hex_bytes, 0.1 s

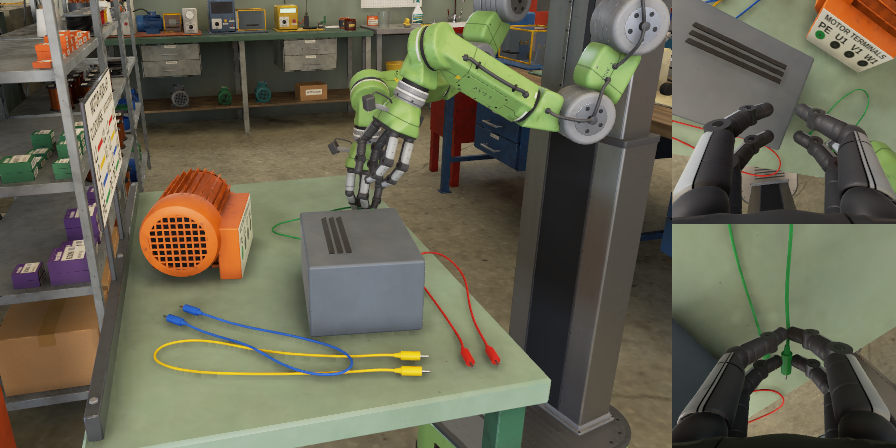R 54 481 1301, -5 100 -2, 46 4 89, 0, tips 18 -3 147, 18 10 147, -18 15 146, -18 -10 146. L 64 351 1124, -42 90 -5, -44 -16 88, 24, tips 18 20 146, 18 -20 147, -18 -20 147, -18 20 147. Base. Camera 558, 0 37 93, 100 1 0

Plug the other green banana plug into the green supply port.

8F18047B28618479DBFFF8008008008008008008008008008008008007818C48B282574A94BCEA800800800800800800800800800800800800800800800
